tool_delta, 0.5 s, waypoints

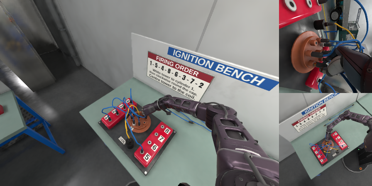R 30 622 429, -39 74 54, -79 3 -61, 4, tips 13 27 104, 13 49 105, 6 38 53, -8 36 47, -18 35 43. Base. Camera 1569, 0 71 70, 100 0 0

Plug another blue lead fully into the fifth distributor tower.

R504499504500499500496t503526489i505476489m500500500r500499501l501499501 B500500500
